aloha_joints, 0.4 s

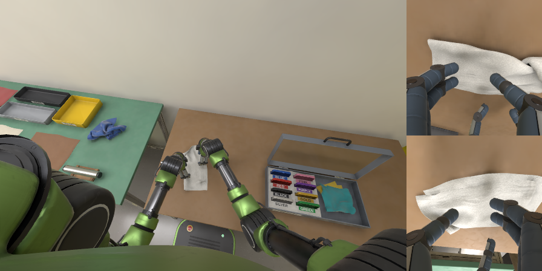R joints -35 10 81 0 -50 -161, 486 104 915, -10 19 -98, -93 -36 2, 45, tips 0 -32 146, 12 30 147, -12 31 147. L joints -7 -21 112 -11 -53 -143, 398 169 916, 3 -21 -98, 93 36 -4, 45, tips 0 32 146, 12 -30 147, -12 -31 147. Torso joints 793. Base. Camera 100 14 1784, 52 10 -85, 19 -98 0
[-0.130, -0.364, 1.948, -0.193, -0.926, -2.497, 0.36, 0.000, 0.032, 0.146, 0.012, -0.030, 0.147, -0.012, -0.031, 0.147, -0.619, 0.168, 1.409, 0.006, -0.873, -2.818, 0.36, 0.000, -0.032, 0.146, 0.012, 0.030, 0.147, -0.012, 0.031, 0.147, 0.793, 0.000, 0.000, 0.000]

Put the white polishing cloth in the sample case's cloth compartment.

[-0.091, -0.295, 1.849, -0.164, -0.888, -2.520, 0.36, 0.000, 0.032, 0.146, 0.012, -0.030, 0.147, -0.012, -0.030, 0.147, -0.639, 0.125, 1.421, 0.031, -0.856, -2.835, 0.36, 0.000, -0.032, 0.146, 0.012, 0.030, 0.147, -0.012, 0.031, 0.147, 0.793, 0.000, 0.000, 0.000]
